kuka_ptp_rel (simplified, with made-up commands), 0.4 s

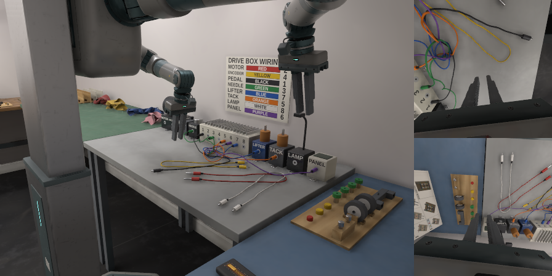R joints 106 87 -114 131 -106 74 -129, 450 -464 294, 24 -1 -97, 9 100 1, 23. L joints 65 24 -103 120 -120 95 9, 406 110 95, 0 22 -98, -100 2 0, 22. Torso joints 873. Base. Camera -338 -924 460, 64 72 -28, 75 -66 0

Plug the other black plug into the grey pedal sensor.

R: PTP_REL {A1 0.03, A2 -0.02, A3 0.03, A4 0.04, A5 0.03, A6 0.06, A7 0.04}
L: PTP_REL {A1 -10.85, A2 -3.79, A3 7.25, A4 3.46, A5 0.48, A6 5.19, A7 43.59}
